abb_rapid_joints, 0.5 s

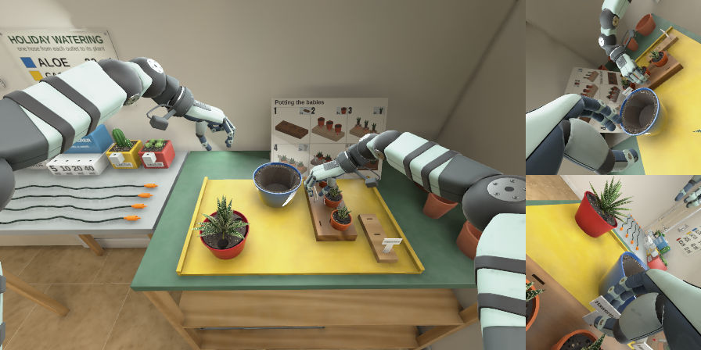R joints 113 33 49 61 27 -61 -111, 597 -196 83, 0 13 -99, 13 98 13, 16, tips 12 26 104, 20 54 104, 6 54 105, -8 35 51. L joints 133 18 45 59 16 -62 -76, 605 80 263, 6 -8 -99, -28 96 -10, 36, tips 13 -15 104, 20 -64 105, 5 -64 105, -8 -34 55. Torso joints 626. Base. Camera 141 -5 549, 76 -4 -65, -6 -100 0
T_ROB_R: MoveAbsJ [113.2,33.2,49.4,60.7,27.0,-61.0,-111.0], vmax, fine, tool0;
T_ROB_R: g_MoveTo 15.8;
T_ROB_R: Set_thumb [12.2,25.7,104.1];
T_ROB_R: Set_index [19.5,54.4,104.4];
T_ROB_R: Set_middle [5.8,53.8,104.5];
T_ROB_R: Set_ring [-8.3,34.7,50.6];
T_ROB_L: MoveAbsJ [132.5,17.7,45.3,58.6,16.0,-61.6,-75.9], vmax, fine, tool0;
T_ROB_L: g_MoveTo 35.7;
T_ROB_L: Set_thumb [12.6,-15.3,104.3];
T_ROB_L: Set_index [20.0,-63.5,105.4];
T_ROB_L: Set_middle [5.2,-63.6,104.9];
T_ROB_L: Set_ring [-8.2,-33.7,55.2];
Set_torso [626.3];
Set_base [0.0,0.0,0.0];

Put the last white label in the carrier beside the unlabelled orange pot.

T_ROB_R: MoveAbsJ [122.4,43.9,52.1,74.5,34.6,-51.5,-102.9], vmax, fine, tool0;
T_ROB_R: g_MoveTo 18.0;
T_ROB_R: Set_thumb [12.2,24.2,104.0];
T_ROB_R: Set_index [19.7,54.4,105.4];
T_ROB_R: Set_middle [5.8,53.9,105.2];
T_ROB_R: Set_ring [-8.3,33.8,55.1];
T_ROB_L: MoveAbsJ [132.6,17.7,45.3,58.8,16.0,-61.5,-75.9], vmax, fine, tool0;
T_ROB_L: g_MoveTo 36.0;
T_ROB_L: Set_thumb [12.6,-15.1,104.1];
T_ROB_L: Set_index [19.6,-63.6,105.2];
T_ROB_L: Set_middle [5.1,-63.6,104.9];
T_ROB_L: Set_ring [-8.3,-34.0,54.6];
